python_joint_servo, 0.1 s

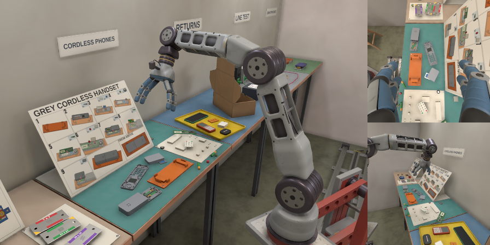R joints 68 19 71 29 94 -6, 633 -451 1064, 43 25 -87, 49 -87 -1, 125, tips 18 -71 147, 18 70 147, -18 70 147, -18 -70 147. Torso joints 178. Base. Camera 1078 524 1467, -46 -79 -41, -87 50 2
arm.servo_j([1.188, 0.336, 1.244, 0.513, 1.634, -0.111])
arm.gripper.move(0.125)
arm.move_thumb(0.018, -0.071, 0.147)
arm.move_index(0.018, 0.070, 0.147)
arm.move_middle(-0.018, 0.070, 0.147)
arm.move_ring(-0.018, -0.070, 0.147)
torso.move(0.178)
base.move(0.000, 0.000, 0.000)

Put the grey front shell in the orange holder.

arm.servo_j([1.082, 0.350, 1.190, 0.391, 1.638, -0.061])
arm.gripper.move(0.107)
arm.move_thumb(0.018, -0.060, 0.147)
arm.move_index(0.018, 0.060, 0.147)
arm.move_middle(-0.018, 0.060, 0.147)
arm.move_ring(-0.018, -0.060, 0.147)
